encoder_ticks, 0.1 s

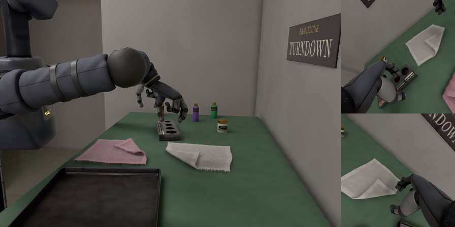R joints 104 14 -92 102 -115 95 -82, 529 17 163, 3 0 -100, 98 -20 3, 47, tips 15 16 124, 24 78 125, 6 78 126, -10 40 66, -22 39 60. L joints 71 83 -56 126 77 -71 33, 465 323 155, 3 0 -100, -98 20 -3, 46, tips 15 -16 124, 24 -78 125, 7 -78 125, -10 -40 66, -22 -39 60. Torso joints 579. Base. Camera 405 -1006 404, 12 97 -21, 99 -12 1
3231,2207,1002,3209,741,3125,1119,47,15,16,124,24,78,125,6,78,126,-10,40,66,-22,39,60,2854,2991,1415,3481,2923,1241,2420,46,15,-16,124,24,-78,125,7,-78,125,-10,-40,66,-22,-39,60,579,0,0,2048

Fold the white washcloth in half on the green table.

3218,2219,988,3216,728,3122,1134,46,15,16,124,23,78,125,7,78,125,-10,40,65,-21,39,60,2852,2877,1402,3437,2854,1216,2449,47,15,-16,124,24,-78,125,7,-78,125,-10,-40,66,-21,-39,60,579,0,0,2048
